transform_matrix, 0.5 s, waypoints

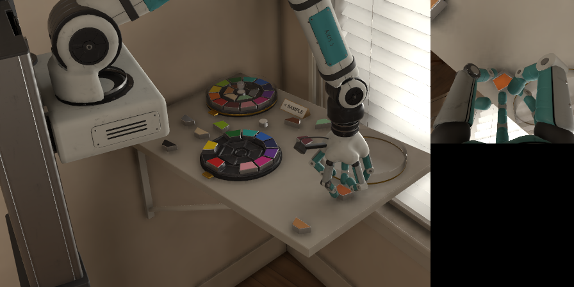R 568 -42 26, 0 0 -100, 95 33 0, 41, tips 0 -28 146, 26 -9 108, 17 23 146, -17 23 146, -25 -9 108. Base. Camera -103 -1139 956, 27 80 -53, 93 -37 -8
matrix: -0.327 0.945 -0.003 0.568 0.945 0.327 0.000 -0.042 0.001 -0.003 -1.000 0.026; gripper: 0.041; thumb: 0.000 -0.028 0.146; index: 0.026 -0.009 0.108; middle: 0.017 0.023 0.146; ring: -0.017 0.023 0.146; little: -0.025 -0.009 0.108
base: 0.000 0.000 0.000

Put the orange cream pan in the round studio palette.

matrix: -0.326 0.945 -0.002 0.568 0.945 0.326 0.000 -0.042 0.001 -0.002 -1.000 0.018; gripper: 0.031; thumb: 0.000 -0.022 0.146; index: 0.026 -0.009 0.109; middle: 0.013 0.019 0.148; ring: -0.014 0.018 0.146; little: -0.026 -0.008 0.109
